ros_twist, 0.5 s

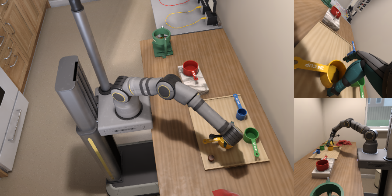R 515 -229 75, 1 0 -100, 45 89 0, 81, tips 13 -13 102, 17 87 105, 3 92 104. Base. Camera 187 -777 1131, -2 62 -78, 99 -10 -10

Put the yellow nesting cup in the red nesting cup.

twist: {linear: {x: 0.006, y: 0.001, z: -0.024}, angular: {x: 0.00, y: 0.00, z: 0.00}}
gripper: {position: 0.079}
thumb: {thumb_x: 0.000, thumb_y: 0.003, thumb_z: 0.002}
index: {index_x: 0.000, index_y: 0.007, index_z: -0.001}
middle: {middle_x: 0.000, middle_y: -0.014, middle_z: -0.001}
cmd_vel: {linear: {x: 0.000, y: 0.000}, angular: {z: 0.000}}
